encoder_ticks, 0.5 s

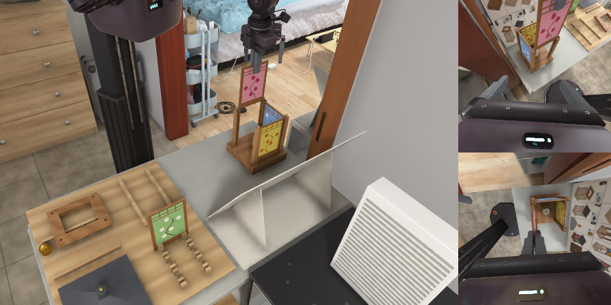R joints 120 3 -115 93 -66 29 115, 454 35 316, 0 0 -100, 90 -44 0, 3. L joints 103 89 -115 130 -44 9 67, 411 201 267, 29 -58 -76, -90 -44 0, 110. Torso joints 879. Base. Camera 826 -838 814, -34 66 -67, 87 49 4
3417,2087,741,3104,1302,2378,3355,3,3215,3064,743,3528,1550,2147,2807,110,879,0,0,2048

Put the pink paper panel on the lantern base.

3402,2085,735,3104,1309,2362,3358,0,3215,3064,743,3528,1550,2147,2807,110,879,0,0,2048
